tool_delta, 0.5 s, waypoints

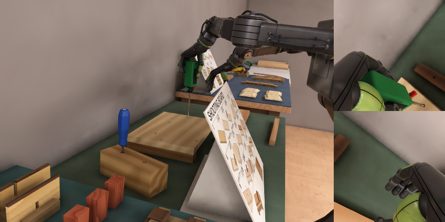R 261 263 1438, 0 100 1, -92 0 40, 47, tips 15 15 124, 21 78 125, 4 78 125, -12 78 122, -28 80 109. L 118 171 1246, 1 100 0, 74 -1 -67, 35, tips 14 -21 124, 18 -71 125, 4 -71 125, -13 -71 122, -28 -66 109. Base. Camera 408, 2 26 97, 100 -7 0

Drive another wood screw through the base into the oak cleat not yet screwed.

R501500499500500500501t500500500i500500500m500501501r500500500l500500500 L500500512501500499485t503452477i502529489m501516494r501509498l500500500 B500500500
